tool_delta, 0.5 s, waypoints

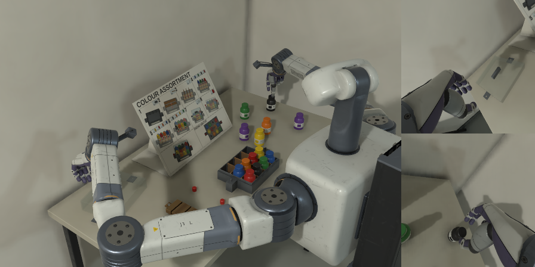R 295 960 1796, 0 100 -1, -4 1 100, 42, tips 15 18 124, 24 75 126, 6 76 125, -10 40 66, -21 39 60. L -327 861 1070, 0 100 0, 68 0 -73, 30, tips 15 -24 124, 21 -69 126, 4 -69 125, -12 -70 122, -28 -72 109. Base. Camera 1833, -1 55 84, 100 2 0

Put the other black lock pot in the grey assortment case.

R499499508500500500490t500505500i500494500m500495500r500500500l500501499 L500500500t500500500i500500500m500501500r500500500l500500500 B500500500
